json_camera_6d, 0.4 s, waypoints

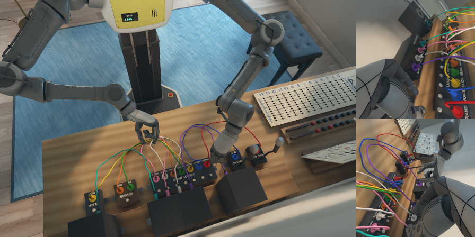R -119 91 878, 2 92 39, 100 -2 2, 13, tips 15 30 134, 16 72 136, 7 47 80, -11 43 72. L 163 166 923, 2 66 75, 62 -60 51, 13, tips 15 -30 134, 16 -72 135, 7 -46 80, -11 -43 71. Base. Camera 1074, 4 -47 -88
{"right": {"position": [-0.119, 0.091, 0.878], "rotation": [-0.024, -0.392, 0.920, 1.000, -0.024, 0.016], "gripper": 0.013, "thumb": [0.015, 0.030, 0.134], "index": [0.016, 0.072, 0.136], "middle": [0.007, 0.047, 0.080], "ring": [-0.011, 0.043, 0.072]}, "left": {"position": [0.163, 0.166, 0.923], "rotation": [-0.787, -0.453, 0.419, 0.617, -0.597, 0.513], "gripper": 0.013, "thumb": [0.015, -0.030, 0.134], "index": [0.016, -0.072, 0.135], "middle": [0.007, -0.046, 0.080], "ring": [-0.011, -0.043, 0.071]}, "base": [0.000, 0.000, 0.000]}

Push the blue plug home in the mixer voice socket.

{"right": {"position": [-0.198, 0.082, 0.883], "rotation": [0.049, -0.445, 0.894, 0.999, 0.029, -0.040], "gripper": 0.013, "thumb": [0.015, 0.030, 0.134], "index": [0.016, 0.072, 0.135], "middle": [0.007, 0.047, 0.080], "ring": [-0.011, 0.043, 0.072]}, "left": {"position": [0.150, 0.168, 0.931], "rotation": [-0.890, -0.436, 0.137, 0.435, -0.717, 0.545], "gripper": 0.013, "thumb": [0.015, -0.030, 0.134], "index": [0.016, -0.071, 0.135], "middle": [0.007, -0.047, 0.079], "ring": [-0.011, -0.044, 0.071]}, "base": [0.000, 0.000, 0.000]}
